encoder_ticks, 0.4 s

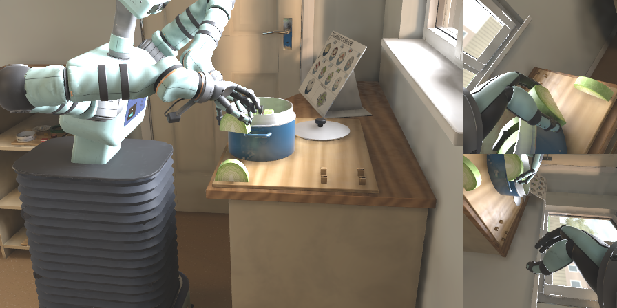R joints 98 122 -76 123 153 -27 -82, 519 -338 264, 76 0 -64, 22 94 26, 31, tips 13 18 105, 18 61 105, 3 62 106. L joints 143 38 -102 128 83 -76 135, 437 -55 150, 16 -5 -99, -93 33 -17, 77, tips 12 6 104, 17 -84 106, 3 -83 106. Torso joints 131. Base. Camera 648 -1375 589, -15 92 -37, 99 15 -3
3160,3440,1186,3442,3790,1740,1115,31,13,18,105,18,61,105,3,62,106,3674,2484,882,3502,2992,1187,3584,77,12,6,104,17,-84,106,3,-83,106,131,0,0,2048

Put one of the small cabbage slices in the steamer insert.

3160,3440,1185,3442,3790,1740,1114,31,12,18,105,18,61,105,3,62,106,3633,2650,928,3547,2958,1339,3269,62,13,-14,106,17,-75,107,4,-78,106,131,0,0,2048
